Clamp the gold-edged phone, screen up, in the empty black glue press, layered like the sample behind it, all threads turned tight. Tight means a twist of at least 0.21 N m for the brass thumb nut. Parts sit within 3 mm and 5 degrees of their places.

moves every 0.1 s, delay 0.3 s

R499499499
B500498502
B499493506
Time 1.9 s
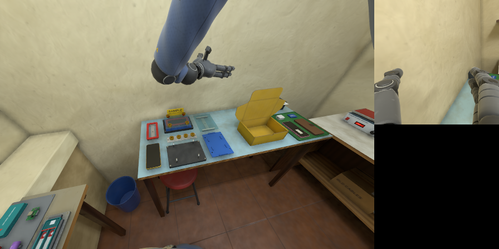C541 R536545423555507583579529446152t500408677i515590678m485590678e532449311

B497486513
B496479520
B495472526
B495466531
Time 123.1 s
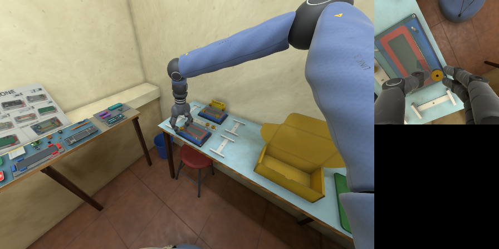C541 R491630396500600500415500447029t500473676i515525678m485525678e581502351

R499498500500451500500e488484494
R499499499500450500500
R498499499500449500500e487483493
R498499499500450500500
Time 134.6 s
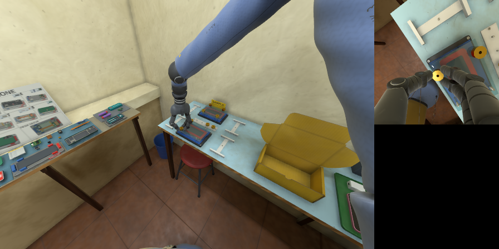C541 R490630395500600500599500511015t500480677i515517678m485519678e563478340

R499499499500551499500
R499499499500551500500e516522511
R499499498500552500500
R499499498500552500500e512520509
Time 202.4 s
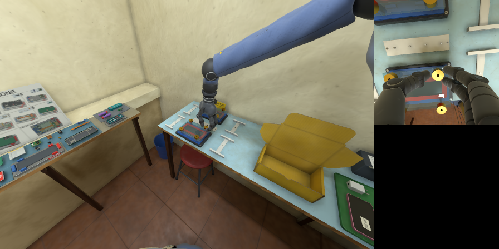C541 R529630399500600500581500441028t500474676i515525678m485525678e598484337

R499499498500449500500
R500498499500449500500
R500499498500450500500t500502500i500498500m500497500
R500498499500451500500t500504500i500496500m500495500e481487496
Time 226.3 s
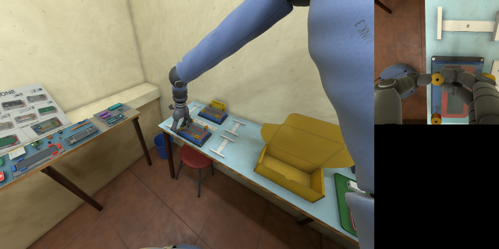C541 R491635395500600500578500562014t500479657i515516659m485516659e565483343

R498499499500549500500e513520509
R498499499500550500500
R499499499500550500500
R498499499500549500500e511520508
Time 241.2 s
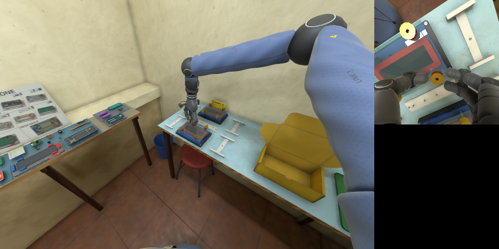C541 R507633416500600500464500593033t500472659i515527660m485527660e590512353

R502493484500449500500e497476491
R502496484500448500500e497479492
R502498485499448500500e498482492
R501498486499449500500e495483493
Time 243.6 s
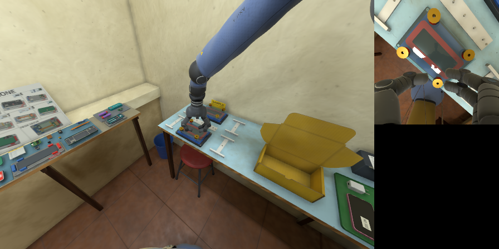C541 R512627383500600500597500525032t500472659i515526660m485527660e565460325

R501511493500461500500t500501500m500499500e524518516
R501512496500470500500t500505500i500495500m500495500e527522519
R500511498500478500500e521522517
R498507498500487500500m500495500e512515511
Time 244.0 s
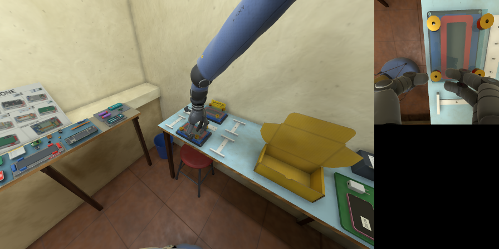C541 R514630378500600500557500582032t500472659i515526660m485527660e568461327

Rt500503500i500495500m500495500e505508506
Rt500498500i500496500m500495500
Rt500497500i500496501m500495500
Ri500495501m500499500
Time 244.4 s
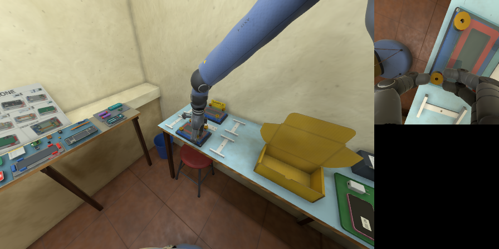C541 R513635377500600500532500595023t500476659i515522660m485522660e574467331

Ri500495500
Ri500495500
Rt500503499i500499499m500498499
Rt500505498i500498498m500496498
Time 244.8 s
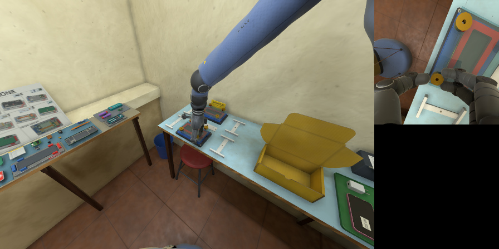C541 R513635377500600500532500595021t500474659i515517661m485519661e574467331

Rt500507498i500497497m500495498
R499499499500504500500t500507498i500495497m500494498
R499498499500523500500t500510496i500492496m500491496
R498498499500541500500t500511495i500490495m500489495
R498499499500547500500t500511494e530525513
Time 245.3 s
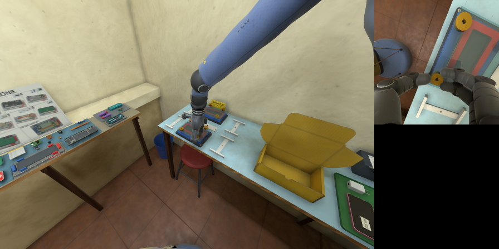C541 R513635377500600500533500594016t500478658i515516660m485517660e574467331

R498499499500547499500t500512494i500488494m500488494
R499498499500548499500
R498498499501549499500
R498499499501549500500
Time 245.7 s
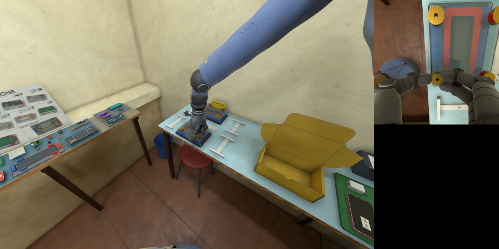C541 R513635377500600500580501560014t500480657i515515660m485516660e584475335

R498499499500550500500
R498499498500549500500e511516507
R498499499500549499500
R497499499500550499500
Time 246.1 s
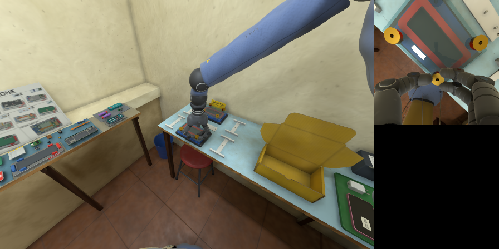C541 R513635378500600500600500490013t500480657i515515660m485516660e592482338

R497499499501550500500e511516506
R497499498501549500500
R497498498500547499500
R497499499500540499500e506513505
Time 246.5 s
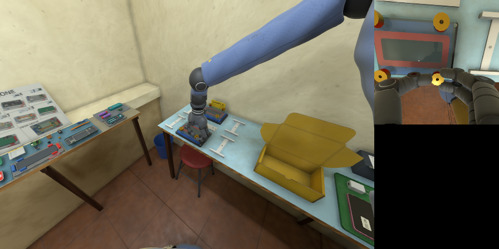C541 R513635378500600499566500425013t500480657i515515660m485516660e597488340

R497499499501534499500
R497498499501532500500
R497499499500531500500e505510504
R497499499500531500500
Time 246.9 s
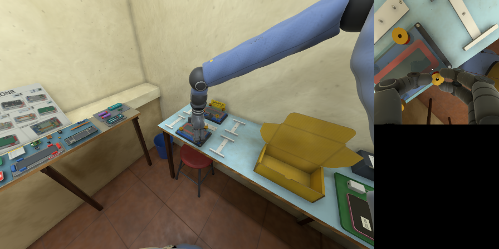C541 R513635378500600500506500400013t500480658i515515660m485516659e600493342

R497498499500531499500
R497498499500531499500e503511504
R497499500500532500500
R497499500500532500500e503509503
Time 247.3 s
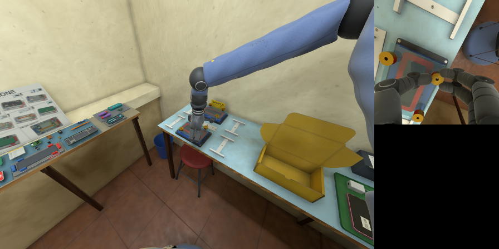C541 R513635378500600500459500409013t500479658i515515660m485515659e603498343

R497498500500531499500
R497498500500531499500
R497498500501531500500
R498498500501532500500e504509502
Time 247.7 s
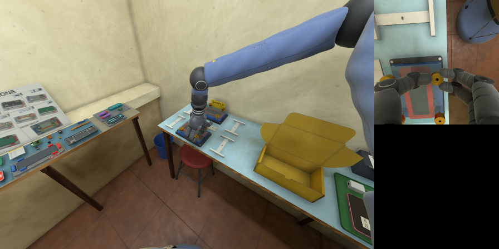C541 R513635378500600500421500439013t500479658i515515660m485515659e604501344

R498498500500532500500
R498498500500531500500
R498498500500532499500e500503502
R498498500500532499500e497498501
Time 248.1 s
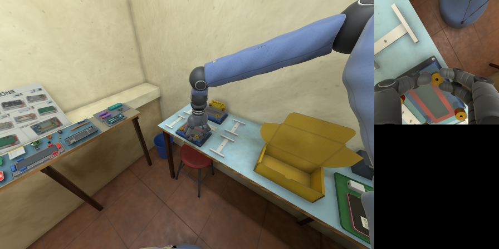C541 R513635378500600500402500482013t500479658i515514660m485515659e607505345

R498498500500529500500t500513493i500490495m500489495
R498498500500521500500e502505501
R498498500500515500500
R498499500500512500500
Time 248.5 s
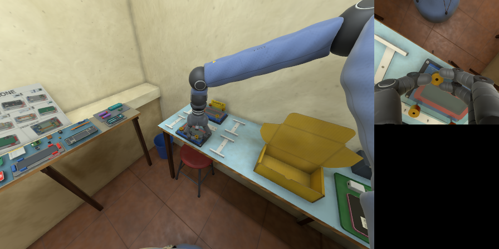C541 R514635378500600500404500528013t500479658i515513660m485515660e608507345

R499499499500498500500
hold
hold
hold
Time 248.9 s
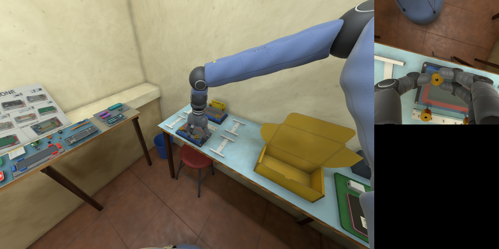C541 R513635377500600500411500546013t500479658i515513660m485516660e608507345

hold
Rt500511495i500493497m500491496
Rt500504498i500497499m500496499
Rt500499500i500501500m500501500
Rt500498500i500502500m500502500
Rt500497500i500503500m500503500
Rt500496500i500504500m500504500
Rt500492500i500513500m500510500
Rt500495500i500514499
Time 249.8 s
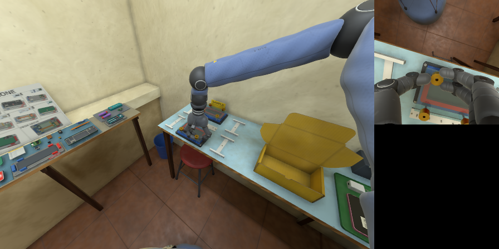C541 R513635377500600500409500541018t500476658i515515660m485518660e608507345

R499498499t500498500i500510499m500506499
Ri500503500m500502500
Rt500502501i500499501
hold
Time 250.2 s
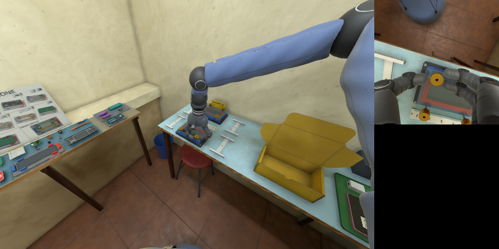C541 R513635377500600500409500541035t500470658i515528660m485527660e608507345

Ri500498500m500499500
hold
R499498500
R499497500
R499495499500499500500
R500489500500486500500
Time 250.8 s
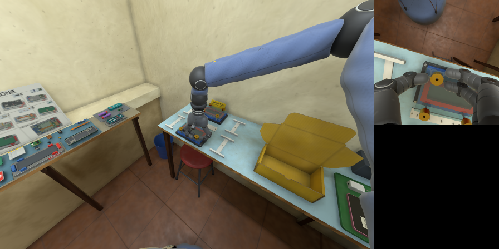C541 R513634377500600500409500541032t500472659i515527660m485527660e608507345

R501482502500471500500e498483493
R503484505500462500500e497480492
R505488508500457500500e498484493
R507493510500456500500e499489495
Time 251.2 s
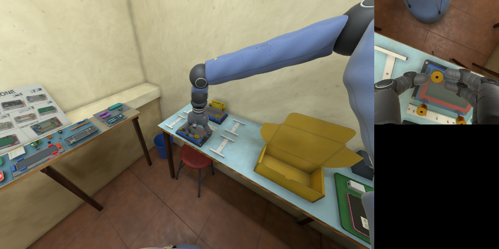C541 R514630378500600500402500521032t500472659i515526660m485526660e608503343

R507496510500456500500e497490496
R507497509500455500500e496489496
R506498508500455500500e496490496
R506499508500455500500e496491496
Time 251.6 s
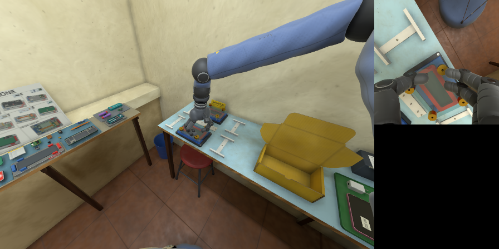C541 R517627382500600500410500456032t500472659i515526660m485526660e607496340

R506498509500455500500e495490496
R506498509500454500500e494489496
R506499508500454500500e494489497
R506499508500454500500e493489497
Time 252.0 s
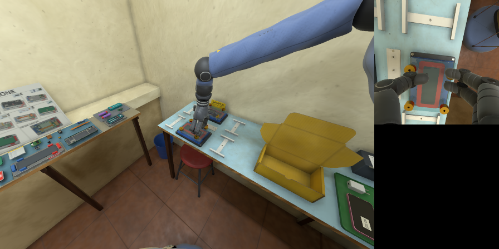C541 R520627386500600499459500409032t500472659i515526660m485526660e605490338

R506498508500453500500e492489496
R506498509501453500500e492490496
R506498509501454500500e490488496
R506500508500454500500e483483495
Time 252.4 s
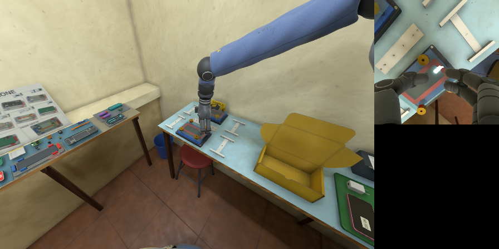C541 R523627390500600499528499404032t500472659i515526660m485526660e601485336

R506500509500453500500e482484495
R507501509500453500500e485489497
R507504509500454500500e486493500
R506508508500456500500e493503504
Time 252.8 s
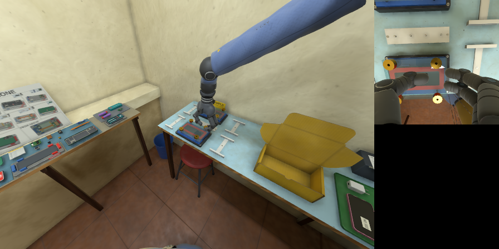C541 R526627394501600500584499445032t500472659i515526660m485526660e594478334

R503510505500461500500e509518509
R502511502500468500500t500504500i500495500m500495500e519527512
R500510500500477500500e517525512
R499508499500486500500t500504500i500495500m500495500e511519509
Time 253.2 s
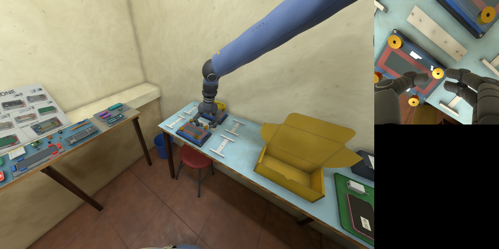C541 R529631398501600500600499508032t500472659i515526660m485526660e593478335

R498503499500494500500t500503500i500495500m500495500e505510505
Rt500498499i500495500m500495500
Ri500495500m500495500
Ri500500499m500495500
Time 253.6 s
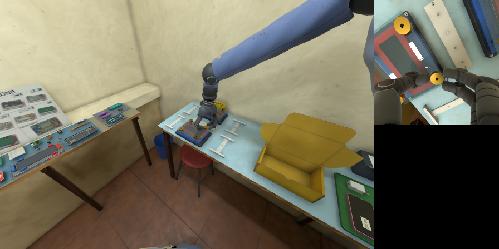C541 R529635398500600500595500532022t500476659i515521660m485521660e597485338

Rt500502499i500499499m500499499
Rt500504499i500498499m500499499
Rt500506498i500496498m500498498
R498499499501509500500t500507498i500495498m500496498e511516505
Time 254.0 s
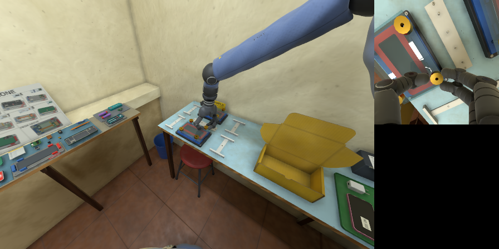C541 R530635398500600500595500532021t500475658i515519660m485517660e598485338

R498499499501529500500t500509496i500492496m500493496e531540511
R499499499500544500500t500509496i500490496m500491496e531543512
R499499499500550500500t500510495i500489495m500490495
R498499499500549499500t500511494m500490495
R498498499500542499500
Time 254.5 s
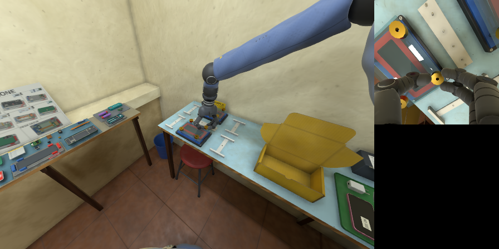C541 R529635398500600500600500503017t500478658i515518660m485517659e607497341

R498498499500535499500
R499498499501532500500e504511503
R499498499501530500500
R499498499500530500500
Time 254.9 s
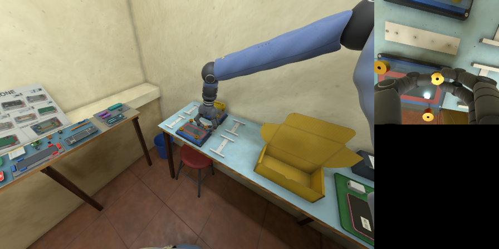C541 R529635398500600500580500440016t500478657i515518659m485516659e611504342

R499498499500531500500
R499498499500531499500
R499498499500531499500e499502501
R499498499501531500500e499499500
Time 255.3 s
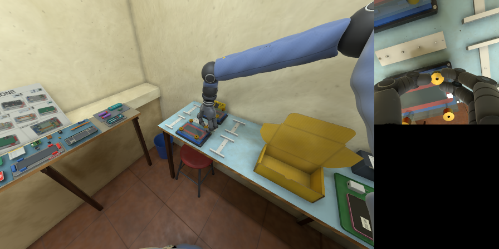C541 R529635398500600500544500410016t500478657i515517659m485516659e613508343

R499498499501530500500
R499498499500530500500
R499498499500531500500
R499498499500531500500e503510502
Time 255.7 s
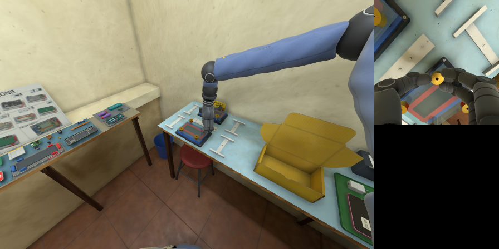C541 R529635399500600500498500400016t500478657i515517659m485516659e614509343

R499498499500531500500
R498498499501531499500t500509496i500492496m500493497
R498498500501531499500t500510495m500492496e501506502
R498498500500531500500i500493496e496493499
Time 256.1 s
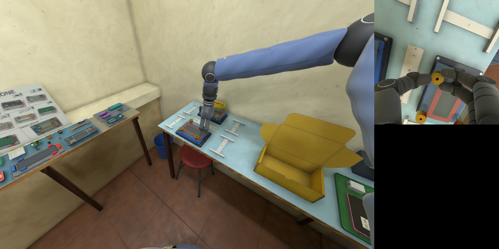C541 R530635399500600500453500412014t500479657i515516659m485516659e616513344

R498498500500531500500e496493499
R498498500500531500500
R498498500500530500500
R498498500500523500500
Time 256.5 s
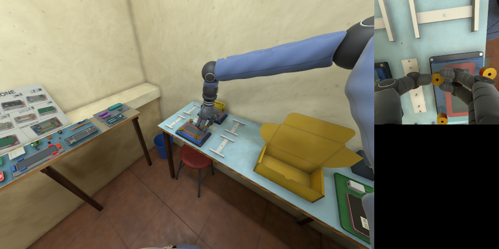C541 R530635399500600500418500442013t500479657i515514659m485516659e615512344

R498498501500515499500
R498498501500512499500
R499499499500498500500
hold
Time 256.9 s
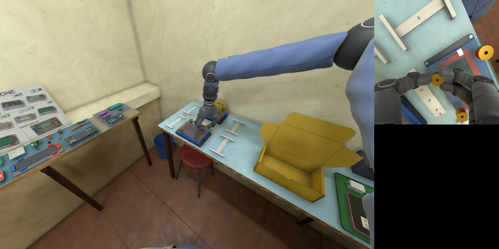C541 R530635398500600500403500476014t500479657i515514659m485517659e617515344

hold
hold
hold
Rt500507497i500496498m500493497
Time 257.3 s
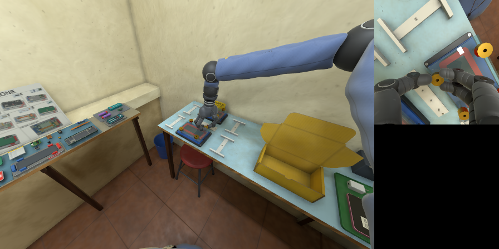C541 R530635398500600500403500476013t500479657i515514659m485517659e617515344

Rt500502499i500499499m500498499
R499498499t500499500i500501500m500501500
Rt500498500i500502500m500502500
Rt500496500i500504500m500503500
Rt500495501i500506500m500504500
Rt500493501i500511500m500508500
Rt500497501i500510501
Ri500506501m500504501
hold
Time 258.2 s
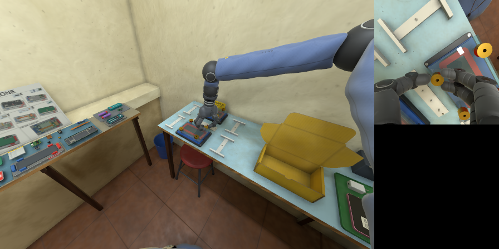C541 R530635398500600500403500476023t500474657i515519659m485521659e617515344

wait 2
R499498500
R499496500
R497493500500499500500e498494499
R492483504500497500500e487476497
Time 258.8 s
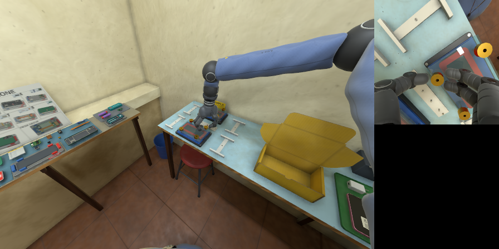C541 R530635398500600500403500477032t500472658i515527660m485527660e617515344

R485476510500493500500e478471499
R472481520500488500500e467483508
R464493527500486500500e458497516
R462500529500485500500e455502517
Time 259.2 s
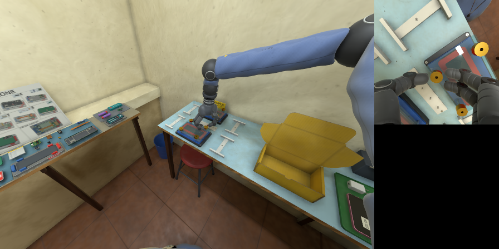C541 R528630400500600500404500473032t500472658i515527660m485527660e612506343

R465502526501486500500
R472506520501489500500
R481512513501492500500t500507501i500495500m500495500
R490516506501495500500
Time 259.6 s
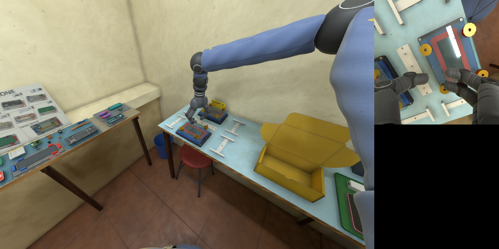C541 R514627411500600499412499453032t500472658i515527660m485527660e593505349

R497514501501497500500t500506500i500495500m500495500
R499508499t500503500i500495500m500495500
Rt500497500i500495500m500495500
Ri500495500m500495500
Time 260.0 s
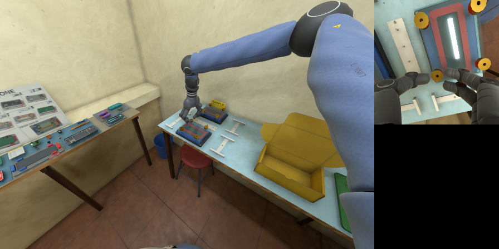C541 R507633417500600499417500444022t500478659i515523660m485523660e587510353

Ri500501500m500495500
Rm500495500
Rm500495500
R499499499500503500500i500501500m500495500
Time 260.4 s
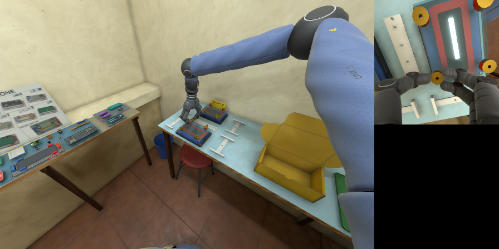C541 R507634417500600500418500443020t500476659i515519660m485517660e587510353

R499499499500514500500t500503499i500498499m500499499
R500499499500525500500t500507497i500495498m500496497e504508502
R501499499500529500500t500510496i500493497m500495496
R500498499501530499500t500511495i500492496m500491495
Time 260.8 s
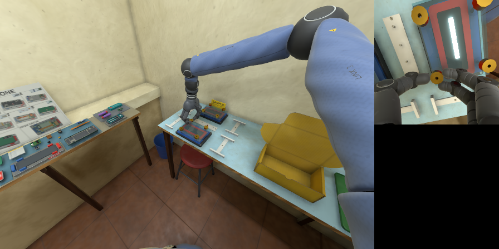C541 R507634417500600500415500447019t500475659i515521660m485513661e588511353

R500498499501530499500i500493497
R499498497500530500500t500511494i500492496e503509502
R499498497500531500500t500512494i500490496e498498500
R499498496500529500500t500512493i500490495m500493496
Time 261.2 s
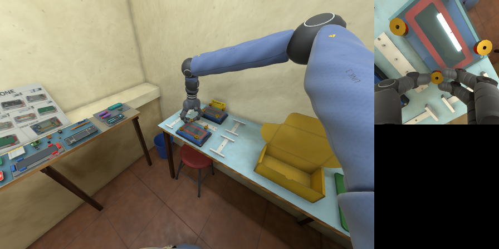C541 R507635417500600500401500488014t500479658i515519659m485511659e590515354

R498498496500522500500e500504501
R498498497500514500500
R497498498501511499500
R498498498501511499500
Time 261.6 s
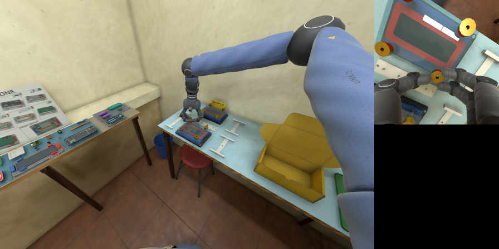C541 R507635417500600500405500530013t500479658i515518659m485511659e590515354

R498498499500510500500
R498498499500512500500e498503502
R498498499500520500500e495495500
R498498499500525500500e496496500
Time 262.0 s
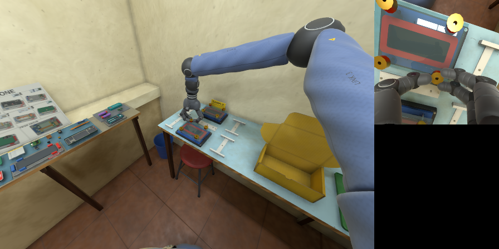C541 R507634416500600500411500546013t500479658i515517659m485513659e591516354

R499499499500491500500i500493496m500489495e501507502
hold
hold
hold
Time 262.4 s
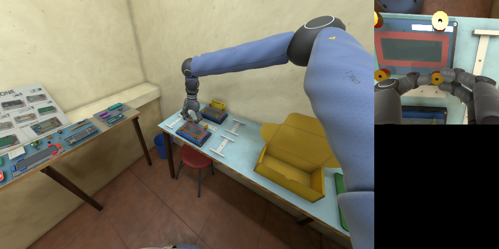C541 R507635416500600500424500565014t500479658i515516659m485514659e591516354

hold
R499498499t500506497i500496498m500495498
R499497499t500501500i500499500m500499500
Rt500498500i500501500m500501500
R499494499t500497500i500503500m500503500
R499479499t500496499i500504499m500504499e495482495
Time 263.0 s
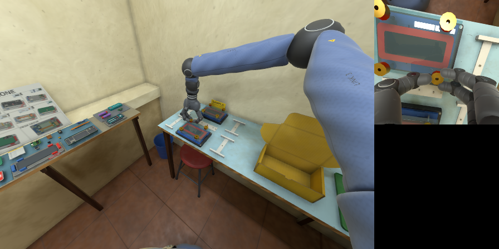C541 R507635416500600500415500553014t500478658i515517659m485514659e591516354

R499460499501500500500t500501500i500499499m500499499e495464488
R498440495507500502500t500494500i500506496m500509496e512457480
R501435486513500504500t500488502i500515501m500518500e533461474
R506447477518500505500t500484509i500518508m500523510
